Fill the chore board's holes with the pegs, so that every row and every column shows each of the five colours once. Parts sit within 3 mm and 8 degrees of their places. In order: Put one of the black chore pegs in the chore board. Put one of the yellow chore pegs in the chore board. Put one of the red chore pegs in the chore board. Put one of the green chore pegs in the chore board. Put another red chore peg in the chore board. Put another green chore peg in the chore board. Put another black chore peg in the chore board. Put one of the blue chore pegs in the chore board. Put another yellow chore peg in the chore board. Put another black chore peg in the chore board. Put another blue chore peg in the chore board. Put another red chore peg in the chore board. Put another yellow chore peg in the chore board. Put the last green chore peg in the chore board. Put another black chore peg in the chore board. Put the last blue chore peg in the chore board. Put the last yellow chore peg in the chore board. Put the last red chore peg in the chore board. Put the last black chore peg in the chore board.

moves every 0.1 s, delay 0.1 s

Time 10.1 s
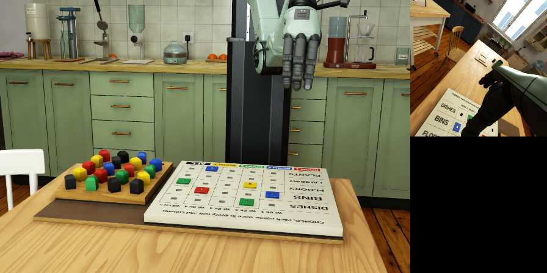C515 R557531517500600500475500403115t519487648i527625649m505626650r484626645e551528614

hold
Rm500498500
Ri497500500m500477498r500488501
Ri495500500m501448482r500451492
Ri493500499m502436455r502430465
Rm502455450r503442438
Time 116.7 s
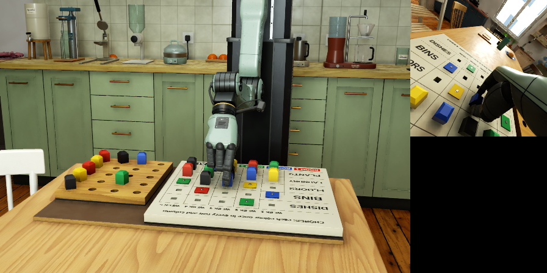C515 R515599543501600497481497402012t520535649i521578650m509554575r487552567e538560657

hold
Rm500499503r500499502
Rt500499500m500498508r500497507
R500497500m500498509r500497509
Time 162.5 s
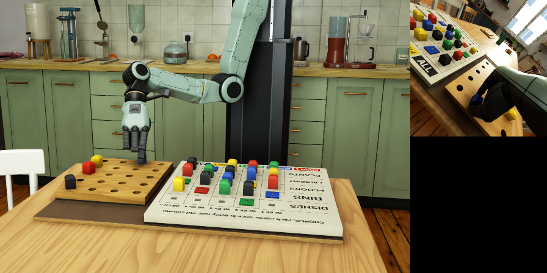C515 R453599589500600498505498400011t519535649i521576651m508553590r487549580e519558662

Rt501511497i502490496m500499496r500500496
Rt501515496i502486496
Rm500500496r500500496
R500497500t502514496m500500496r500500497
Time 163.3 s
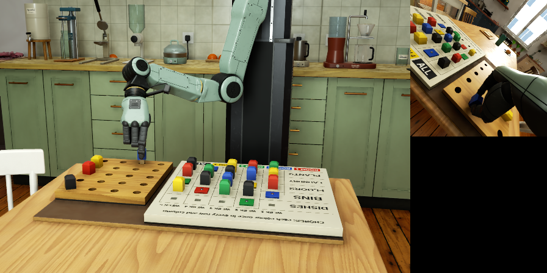C515 R453594589500600498505498400009t519536648i521575650m508552581r487549572e519558662

R510470477501502500500
R515477463501504500500m500500497r500501497
R518489454500505499500m500501498
R520498450500505499500
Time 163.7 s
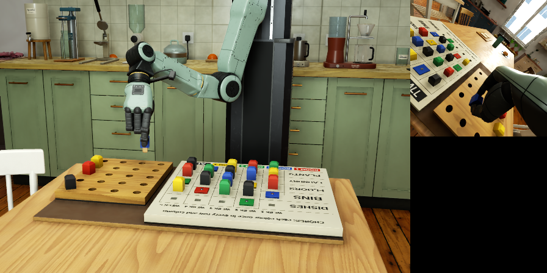C515 R458583578500600499501499400009t519536648i521575650m508553577r487551569e517557657

R520500450499505500500m500501498r500501499
R520500450499505500500
R520500450499505500500
R520500450499505500500
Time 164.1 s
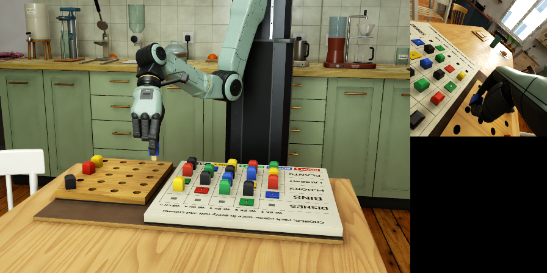C515 R466583555501600499493499400009t519536648i521575650m508554575r487552567e517554648

R520500449499505500500
R520500449499505501500
R521501450499505501500
R519508455499504500500
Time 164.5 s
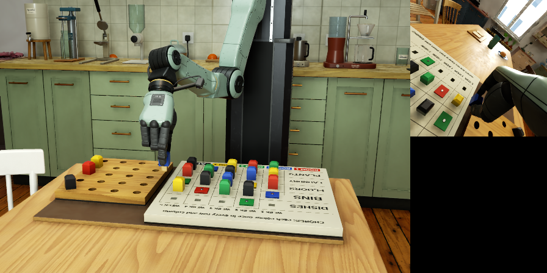C515 R475583533500600500486500401009t519536648i521575650m508554575r487552567e518550636

R515519463499503500500
R509524476499503500500
R503522490
R500515498
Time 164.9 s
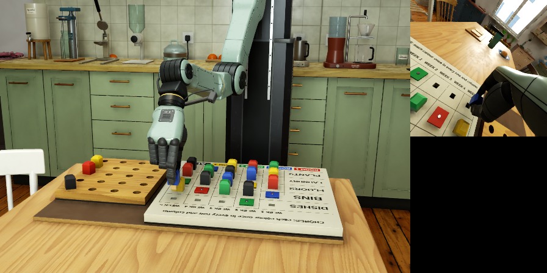C515 R481591519501600500481500402009t519536648i521575650m508554575r487552567e519545626

R499507501
R500502501
R500502501
hold
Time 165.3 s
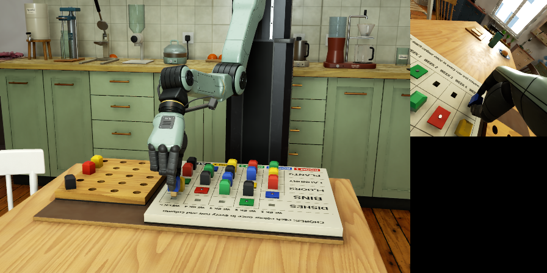C515 R481593519501600499481499402009t519536648i521575650m508554575r487552567e519546627

hold
hold
R500500500499499501500
R500501500498499501500
R500502501
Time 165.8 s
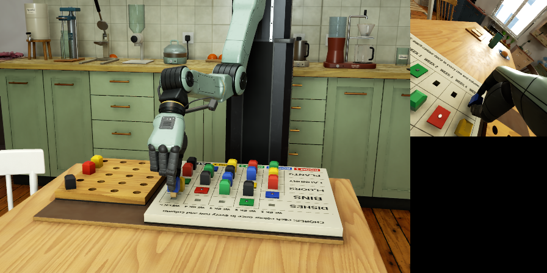C515 R481594519500600498482498402009t519536648i521575650m508554575r487552567e519546627

R500503501
R500503500
R500504499
R500504500
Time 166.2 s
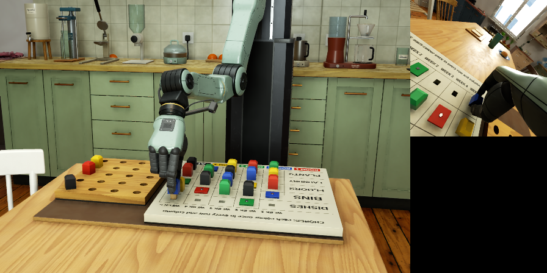C515 R481595519500600497482497402009t519536648i521575650m508554575r487552567e520547628

R500505500
R500505500
R500504500
R500504500
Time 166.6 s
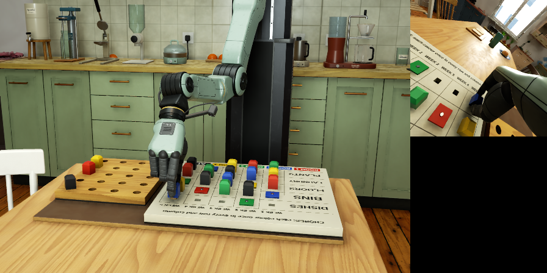C515 R481597519500600497482497402009t519536648i521575650m508554575r487552567e520547628

R500504500
R500503500
hold
hold
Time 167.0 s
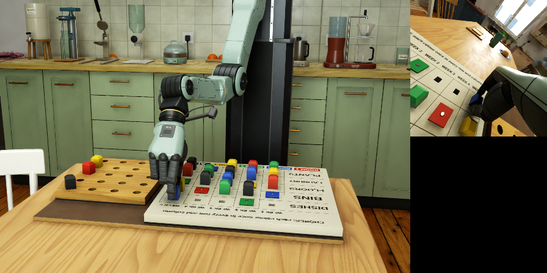C515 R481599519500600497482497402009t519536648i521575650m508554575r487552567e520547628

Rt502510498i502490497
Rt501503499i501497499
Rt500499500i500501500
hold
Rt500499500
Ri500501500
Rt500497500i499503500
Rt500496500i499504500
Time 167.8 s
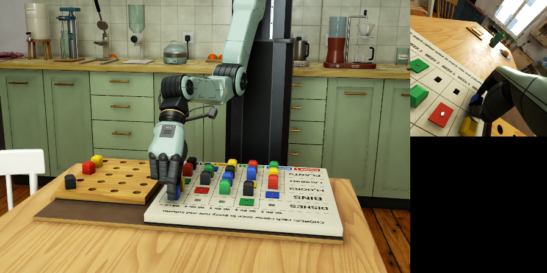C515 R481599519500600497482497402013t519534648i521578650m508554575r487552567e520547628

Rt500497500m500499502r500499502
Ri500502500m500499507r500498506
Rm500498509r500497508
R500496500i500501500r500498508
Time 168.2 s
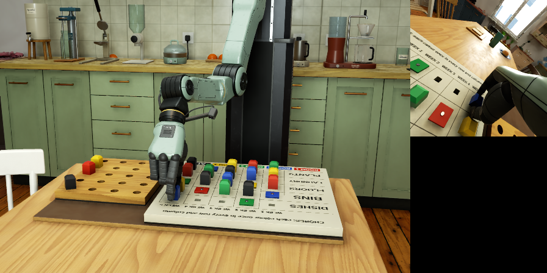C515 R481599519500600497482497402017t519531648i520581650m508552580r487550572e520547628

R500490500m500500503r500499506
R500482500t500499501m500500503
R497477502r500500502
R485479515m500500503
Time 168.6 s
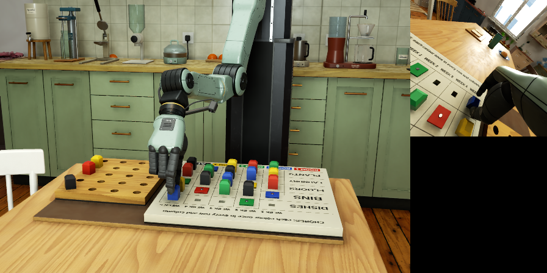C515 R481593519500600497482497402018t519530649i520582650m508551586r487548579e520547628

R472485529m500500503
R465493536500501500500m500501502
R463498538m499501502
R463500538501501500500
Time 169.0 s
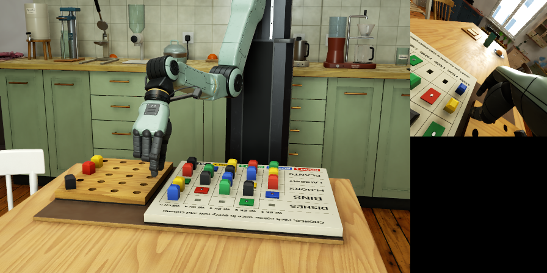C515 R468588532499600496481496402018t519530649i520582650m508552589r487548579e517549633

R463501538
R463501538501501500500
R462500538501502500500
R462500538
